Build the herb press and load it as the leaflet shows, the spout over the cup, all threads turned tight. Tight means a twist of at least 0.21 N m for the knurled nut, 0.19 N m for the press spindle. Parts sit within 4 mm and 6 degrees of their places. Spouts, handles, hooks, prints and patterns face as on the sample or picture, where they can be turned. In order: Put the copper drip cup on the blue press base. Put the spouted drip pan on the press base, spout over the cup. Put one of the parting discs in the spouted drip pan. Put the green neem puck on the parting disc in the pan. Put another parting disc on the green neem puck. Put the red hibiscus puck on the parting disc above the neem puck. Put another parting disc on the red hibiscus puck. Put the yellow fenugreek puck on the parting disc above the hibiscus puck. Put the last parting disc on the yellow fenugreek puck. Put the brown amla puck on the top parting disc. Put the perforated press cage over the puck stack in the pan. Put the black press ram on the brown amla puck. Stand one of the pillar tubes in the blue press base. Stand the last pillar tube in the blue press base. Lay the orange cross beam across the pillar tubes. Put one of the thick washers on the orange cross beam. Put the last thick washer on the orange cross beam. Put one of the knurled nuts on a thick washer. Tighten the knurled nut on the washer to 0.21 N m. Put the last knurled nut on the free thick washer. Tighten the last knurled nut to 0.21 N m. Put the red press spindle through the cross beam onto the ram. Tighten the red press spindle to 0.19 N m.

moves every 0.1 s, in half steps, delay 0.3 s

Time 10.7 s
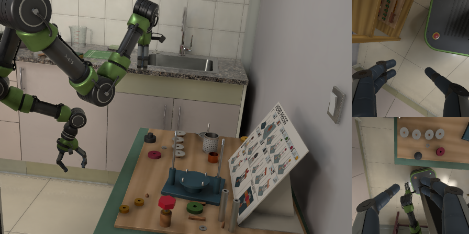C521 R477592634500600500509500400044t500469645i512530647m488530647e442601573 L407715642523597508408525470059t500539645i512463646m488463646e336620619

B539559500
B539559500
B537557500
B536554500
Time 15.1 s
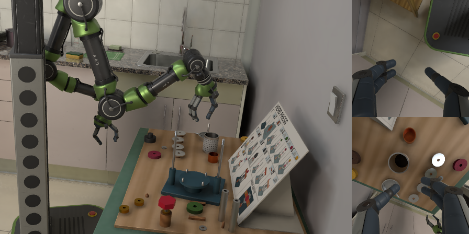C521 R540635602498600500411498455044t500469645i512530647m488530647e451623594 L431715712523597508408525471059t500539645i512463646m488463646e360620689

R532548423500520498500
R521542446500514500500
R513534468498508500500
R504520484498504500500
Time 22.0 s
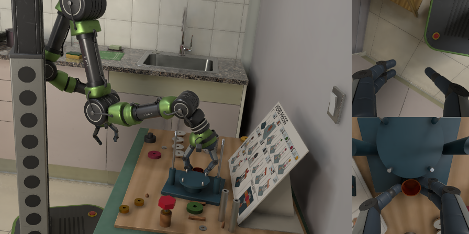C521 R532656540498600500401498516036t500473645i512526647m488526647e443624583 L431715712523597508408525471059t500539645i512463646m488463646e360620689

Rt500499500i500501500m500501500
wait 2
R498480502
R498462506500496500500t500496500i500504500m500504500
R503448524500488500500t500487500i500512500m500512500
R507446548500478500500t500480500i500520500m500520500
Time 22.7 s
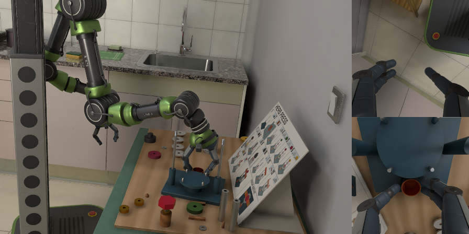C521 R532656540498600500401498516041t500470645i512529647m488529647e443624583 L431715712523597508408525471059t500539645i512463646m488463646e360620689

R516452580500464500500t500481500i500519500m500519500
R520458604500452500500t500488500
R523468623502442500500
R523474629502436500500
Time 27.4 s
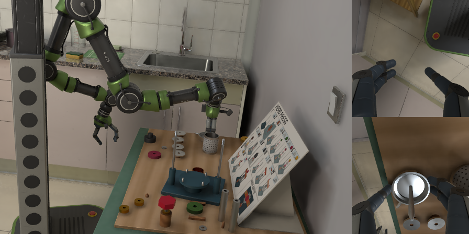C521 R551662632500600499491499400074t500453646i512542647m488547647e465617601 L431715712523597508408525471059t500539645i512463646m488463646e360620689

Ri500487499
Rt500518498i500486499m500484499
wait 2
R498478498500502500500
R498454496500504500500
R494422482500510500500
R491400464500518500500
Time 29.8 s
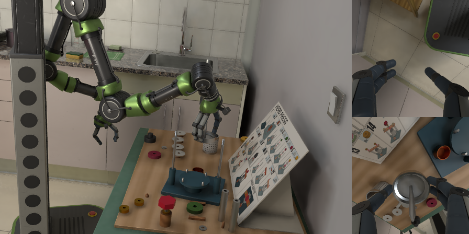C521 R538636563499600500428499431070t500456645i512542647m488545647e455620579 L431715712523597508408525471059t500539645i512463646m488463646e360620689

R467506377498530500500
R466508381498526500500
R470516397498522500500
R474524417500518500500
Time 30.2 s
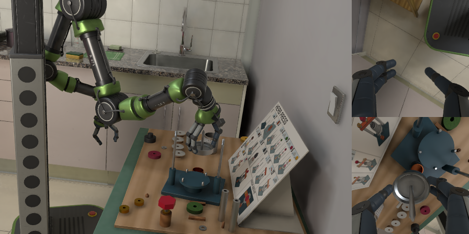C521 R534637544499600500416499445070t500456645i512542647m488545647e454620574 L431715712523597508408525471059t500539645i512463646m488463646e360620689

R481528448500512500500
R489528472498508500500
R494518490498504500500
hold
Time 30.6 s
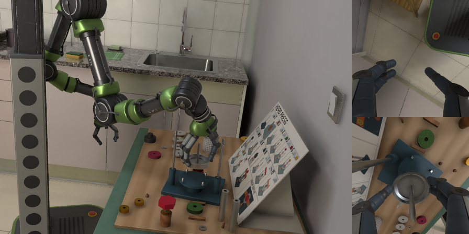C521 R529641523499600500409499459070t500456645i512542647m488545647e453618567 L431715712523597508408525471059t500539645i512463646m488463646e360620689

hold
R498498502
hold
hold
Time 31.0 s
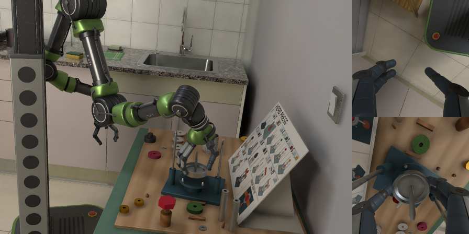C521 R528644520499600500408499461070t500456645i512542647m488545647e452619568 L431715712523597508408525471059t500539645i512463646m488463646e360620689

R498502504502502500500
R498508504
R498516504
R498518502
R498520502
R498520502t500513499i500489499m500488500
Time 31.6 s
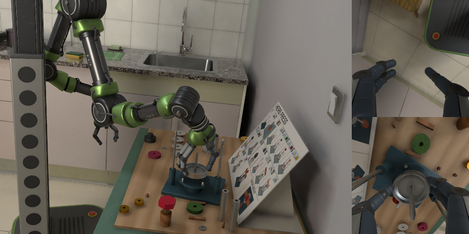C521 R528646521498600501408499462070t500456645i512542647m488545647e452619568 L431715712523597508408525471059t500539645i512463646m488463646e360620689

Rt500505500i500496500m500496500
R498504502t500499500i500501500m500501500
Rt500498500i500502500m500502500
Rt500497500i500503500m500503500
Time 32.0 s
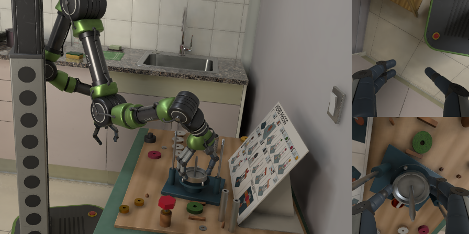C521 R529650521498600501408499462070t500456645i512542647m488545647e451619569 L431715712523597508408525471059t500539645i512463646m488463646e360620689

Rt500496500i500504500m500504500
Rt500495500i500505500m500504500
Rt500497500m500501500
hold
hold
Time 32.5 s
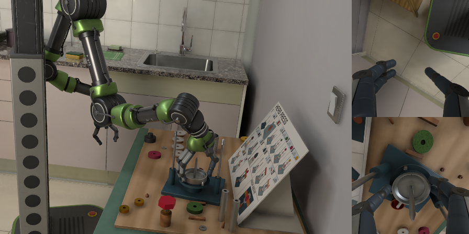C521 R529650521498600501408499462080t500451645i512546647m488550647e451619569 L431715712523597508408525471059t500539645i512463646m488463646e360620689

R498484502
R500470504t500504500i500496500m500497500
R504460522t500512500i500489500m500489500
R507464544t500512500i500489500m500489500
R508478578500498500500t500510500i500490500m500489500
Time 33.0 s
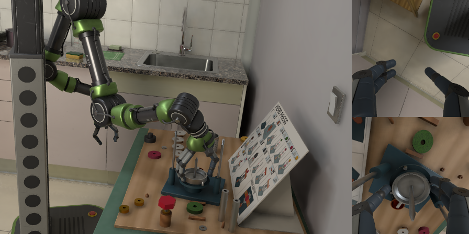C521 R529650521498600501408499462082t500450645i512549647m488550647e451619569 L431715712523597508408525471059t500539645i512463646m488463646e360620689

R508492604500496500500i500495500m500495500
R499504622500494500500t500501500i500499500m500499500
R489512628t500505499i500496499m500497499
R479516626500496500500t500501500i500499500m500498500
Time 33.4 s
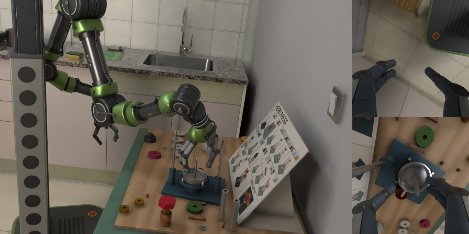C521 R530644530498600500408499462059t500462646i512537647m488538647e451621573 L431715712523597508408525471059t500539645i512463646m488463646e360620689

R471518623500494500500t500505499i500496499m500496499
R465516621t500499500i500501500m500499500
R459514621502494500500
R459512619502496500500i500501500
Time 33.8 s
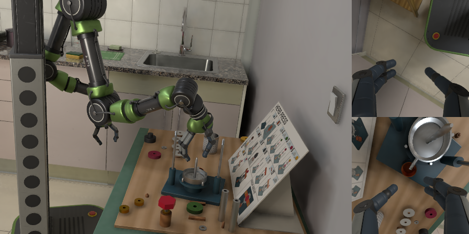C521 R528646551498600500409498459053t500465645i512535647m488536646e442625584 L431715712523597508408524471059t500539645i512463646m488463646e360620689

R462512613500496500500
R468516599500496500500
R474522579
R483528552
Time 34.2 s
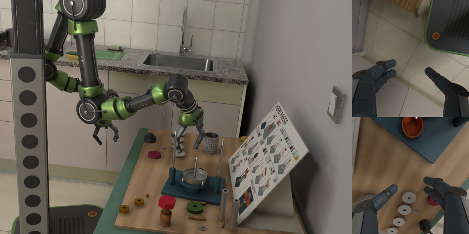C521 R522649570498600500410498456053t500465645i512535646m488535646e433627590 L431715712523597508408525471059t500539645i512463646m488463646e360620689

R491528530
R496520512
hold
hold
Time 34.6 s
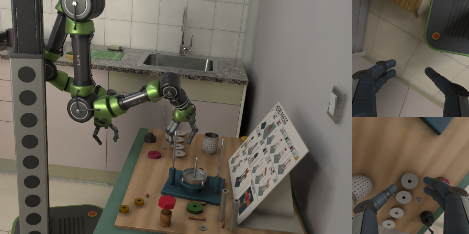C521 R517653586498600499411498455053t500464645i512535646m488535646e423627594 L431715712523597508408525471059t500539645i512463646m488463646e360620689

hold
hold
hold
hold
R500500500
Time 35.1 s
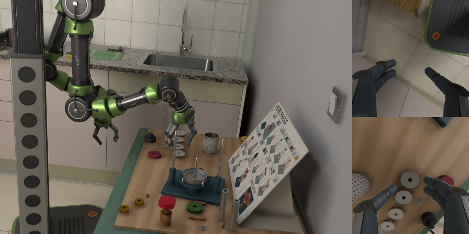C521 R517655587498600500411498455053t500464645i512535646m488535646e422627594 L431715712523597508408525471059t500539645i512463646m488463646e360620689

hold
hold
R500498500
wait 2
R498508498500498500500
R498518498
R498530498
R500536500
R498534500
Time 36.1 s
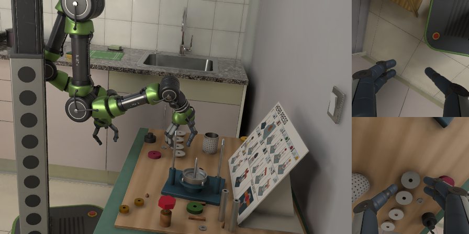C521 R517656586498600500411498454053t500464645i512535646m488535646e423627594 L431715712523597508408525471059t500539645i512463646m488463646e360620689

R498528500
hold
hold
hold
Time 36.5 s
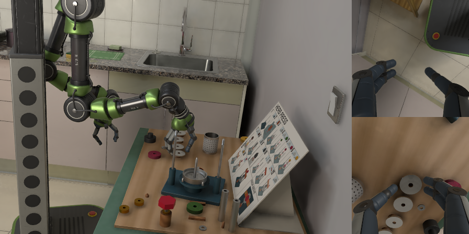C521 R518662586498600500411498454053t500464645i512535646m488535646e421627594 L431715712523597508408525471059t500539645i512463646m488463646e360620689

Rt500504500i500496500m500496500
Ri500495500m500495500
R500500500t500505500
Rt500504500i500495500m500495500
Rt500504500i500495500m500495500
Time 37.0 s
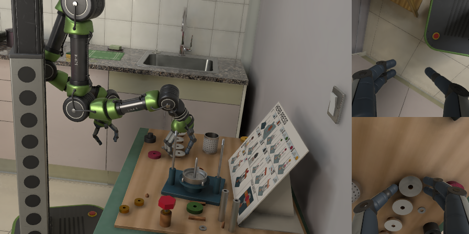C521 R517663586498600500411498454048t500467645i512532646m488533646e420627594 L431715712523597508408525471059t500539645i512463646m488463646e360620689

Rt500499500m500500501
Rt500502500i500499500m500499500
Rt500505499i500498499m500497499
Rt500510498i500496499m500494498
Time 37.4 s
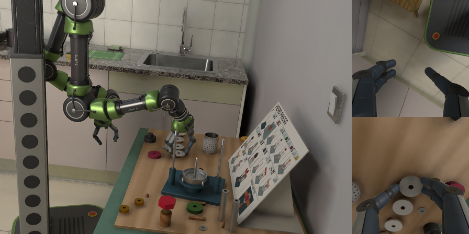C521 R518663586498600500411498454043t500469645i512528647m488530647e421627594 L431715712523597508408525471059t500539645i512463646m488463646e360620689

Ri500494499
Ri500493499m500493499
hold
hold
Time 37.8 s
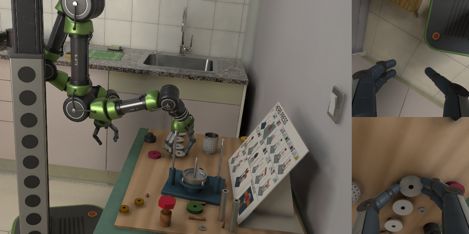C521 R518663586498600500411498454041t500471645i512529646m488529646e421627594 L431715712523597508408525471059t500539645i512463646m488463646e360620689

R498484500
R498466494
R501450472
R503442444
R512440416
R518438396498502500500
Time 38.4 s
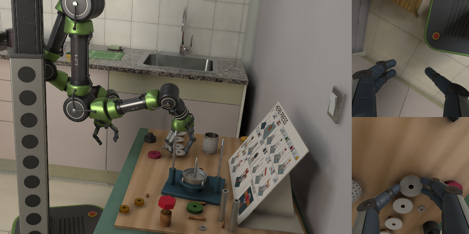C521 R518660586498600500411498454040t500471645i512528647m488529647e422627594 L431715712523597508408525471059t500539645i512463646m488463646e360620689

R526438389
R530438387
R534438389500502500500
R534436391
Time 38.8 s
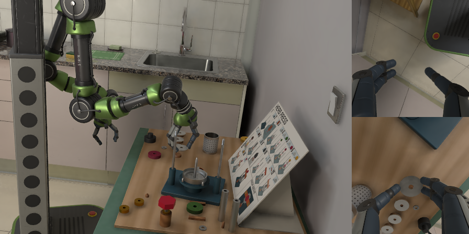C521 R520650571499600499411498454040t500471645i512528647m488529647e432627590 L431715712523597508408525471059t500539645i512463646m488463646e360620689

R534436391
R530436389
R522440388498502500500
R510448390
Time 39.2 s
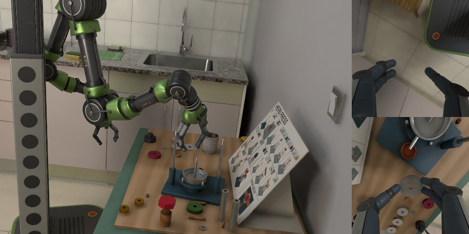C521 R526639552499600500411499455040t500471645i512528647m488529647e447623580 L431715712523597508408525471059t500539645i512463646m488463646e360620689

R494468402
R484490418
R481512446
R485522472
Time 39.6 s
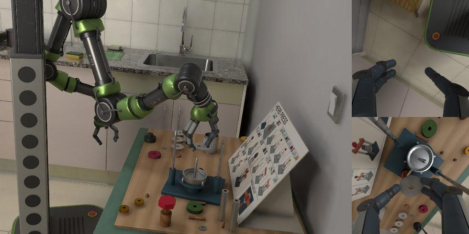C521 R531629532498600499410498456040t500471645i512528647m488529647e457617568 L431715712523597508408525471059t500539645i512463646m488463646e360620689

R490518490
hold
hold
hold
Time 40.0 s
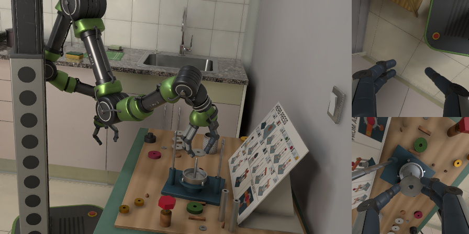C521 R528631522498600499410498456040t500471645i512528647m488529647e456617565 L431715712523597508408525471059t500539645i512463646m488463646e360620689

hold
hold
hold
R496496504
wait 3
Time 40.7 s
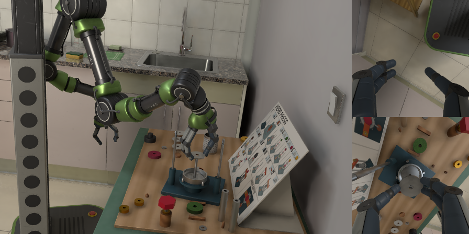C521 R528632522498600499410498456040t500471645i512528647m488529647e456617565 L431715712523597508408525471059t500539645i512463646m488463646e360620689

R498506502502502500500
R498516502
R498528502
R498536502
R498544502
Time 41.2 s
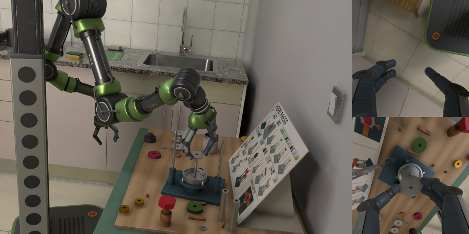C521 R528633522498600499410498456040t500471645i512528647m488529647e455617565 L431715712523597508408525471059t500539645i512463646m488463646e360620689

R498548502
R498546502
R498538502t500506499i500494499m500495499
R498522502t500502500i500498500m500498500
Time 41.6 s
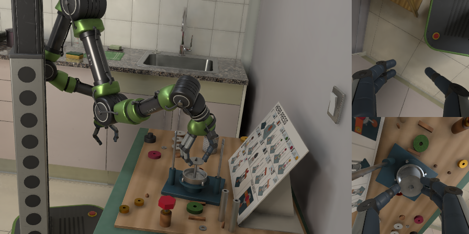C521 R528640523498600500410498457040t500471645i512528647m488529647e453618567 L431715712523597508408525471059t500539645i512463646m488463646e360620689

Rt500499500i500501500m500501500
Rt500498500i500502500m500502500
Rt500497500i500504500m500503500
Rt500496500i500504500m500504500
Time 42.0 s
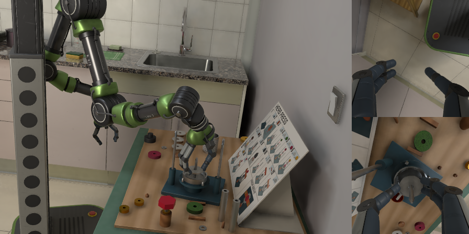C521 R528646523498600500410498457042t500470645i512529647m488529647e452619569 L431715712523597508408525471059t500539645i512463646m488463646e360620689

Rt500497500
Rt500498500
Rt500499500
Rt500499500i500501500
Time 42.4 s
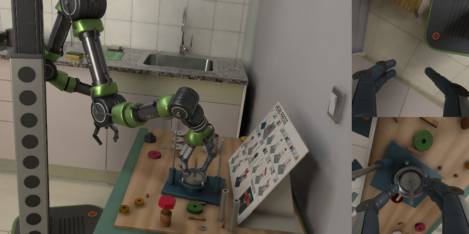C521 R528646523498600500410498457049t500467645i512532647m488532647e452619569 L431715712523597508408525471059t500539645i512463646m488463646e360620689

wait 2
R498482498500502500500
R496468494500504500500t500498500i500501500m500501500
R492462480498508500500
R487472464500510500500t500499500
R483496440500516500500i500501500
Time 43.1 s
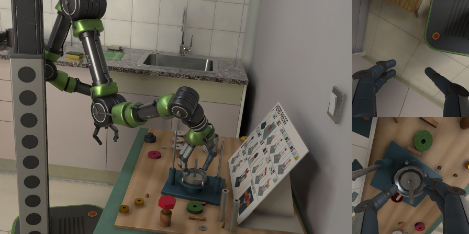C521 R528644522498600500409498458052t500465645i512534647m488534647e452619568 L431715712523597508408525471059t500539645i512463646m488463646e360620689

R486518420500522500500
R496532408498526500500
R506534406498528500500
R508542424498524500500
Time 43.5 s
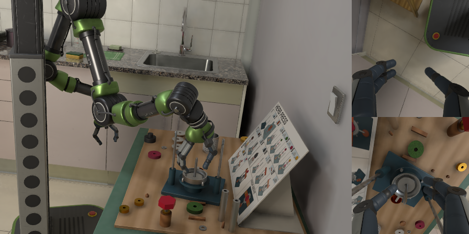C521 R526642515498600500407498464054t500464645i512535647m488534647e453618565 L431715712523597508408525471059t500539645i512463646m488463646e360620689

R507548446498520500500
R503546470498514500500
R500536488
R498522498
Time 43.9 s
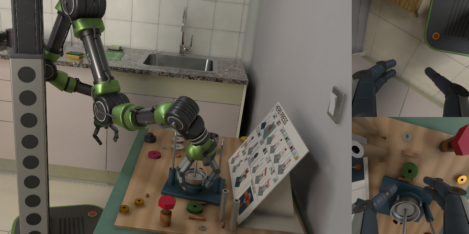C521 R527649500498600500402498479054t500464645i512535647m488534647e455614559 L431715712523597508408525471059t500539645i512463646m488463646e360620689

hold
hold
hold
hold
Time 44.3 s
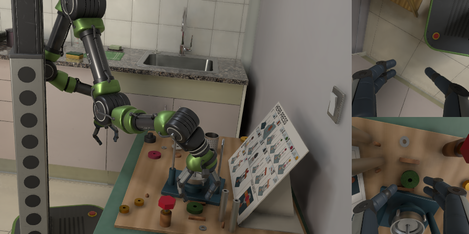C521 R528655497498600500401498484054t500464645i512535647m488534647e455614558 L431715712523597508408525471059t500539645i512463646m488463646e360620689

R498506502
R498514502500502498500
R500528502
R500534500
R500532500
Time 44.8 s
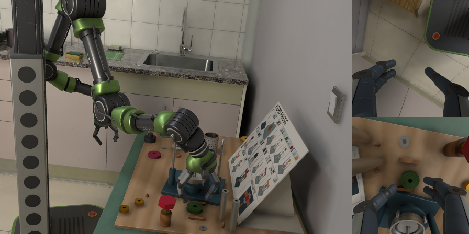C521 R528656497498600500401498484054t500464645i512535647m488534647e455614558 L431715712523597508408525471059t500539645i512463646m488463646e360620689

R498524500
R498512502
hold
R498500502
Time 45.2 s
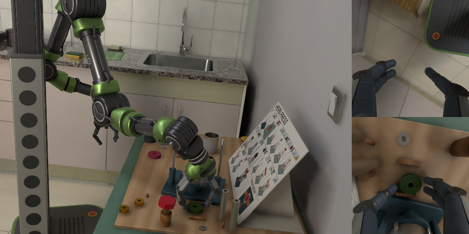C521 R528662497498600500401498484054t500464645i512535647m488534647e454615559 L431715712523597508408525471059t500539645i512463646m488463646e360620689

Rt500504500i500496500m500496500
Rt500505500i500495500m500495500
Ri500495500m500495500
Rt500505500i500495500m500494500
Rt500505500i500495500m500494500
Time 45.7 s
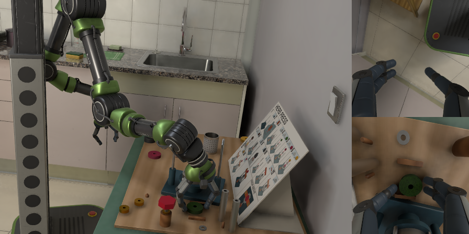C521 R528663497498600500401498484051t500465645i512534647m488533647e454615559 L431715712523597508408525471059t500539645i512463646m488463646e360620689

Rt500499500i500495500m500499500
Rt500501500i500499500m500498500
Rt500505499i500497499m500496499
Rt500510498i500495498m500494498
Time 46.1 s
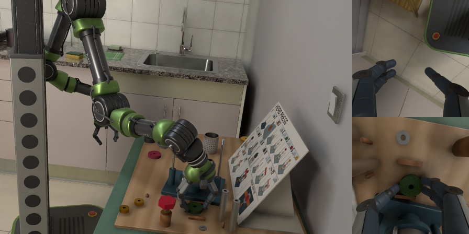C521 R528663497498600500401498484043t500468646i512528647m488529647e454615559 L431715712523597508408525471059t500539645i512463646m488463646e360620689

Rt500510498i500494498m500493498
Rt500510498i500493499m500492498
Rt500509498i500493499
hold
hold
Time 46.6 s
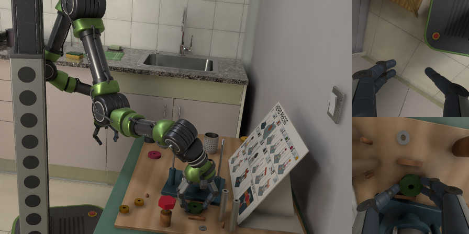C521 R528663497498600500401498484041t500470645i512528646m488528647e454615559 L431715712523597508408525471059t500539645i512463646m488463646e360620689

R498480502
R496458504
R490428510500498500500
R480406522500494500500
R471392535500492500500
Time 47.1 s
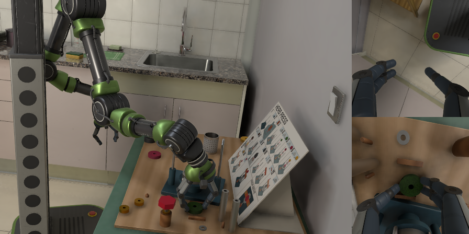C521 R528662497499600500401499484041t500470645i512528647m488528647e454615559 L431715712523597508408525471059t500539645i512463646m488463646e360620689

R469390547500492500500
R473394561500490500500
R483402570500490500500
R498418578502490502500
